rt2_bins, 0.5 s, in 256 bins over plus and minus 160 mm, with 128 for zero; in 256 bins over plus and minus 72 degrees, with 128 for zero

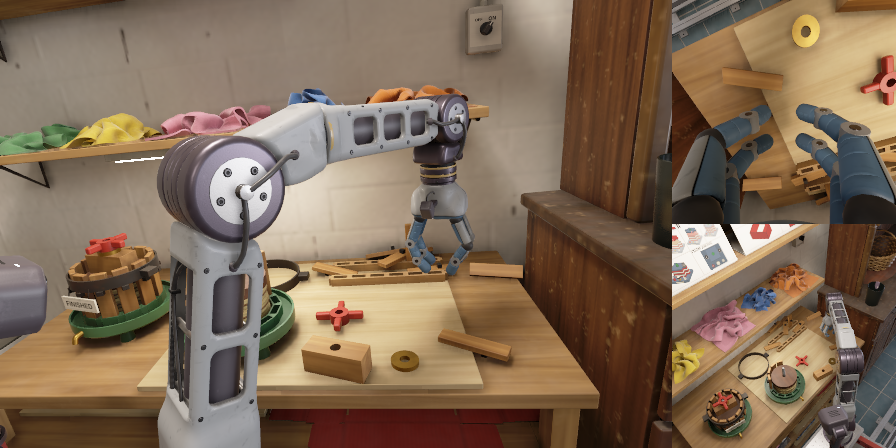R 614 -323 156, 0 0 -100, 32 95 0, 26, tips 18 -21 146, 18 21 147, -18 21 147, -18 -21 147. Base. Camera -54 -240 458, 94 14 -31, 11 -99 -11

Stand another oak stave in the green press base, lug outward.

0 103 98 102 128 128 78 170 128 121 128 128 134 128 128 135 128 128 122 128 128 128 128
